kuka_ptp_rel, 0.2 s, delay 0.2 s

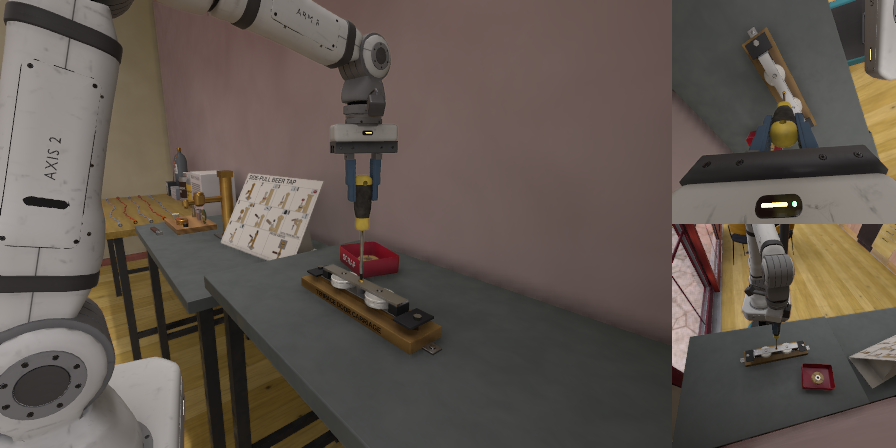R joints -16 7 95 0 77 -63, 502 128 1078, 1 -1 -100, -98 18 -1, 30. Torso joints 382. Camera 220 -402 1170, 39 89 -24, 92 -40 0

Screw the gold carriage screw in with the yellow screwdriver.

PTP_REL {A1 0.01, A2 0.07, A3 -0.08, A4 0.25, A5 0.23, A6 24.26}
GRIP(21.0)
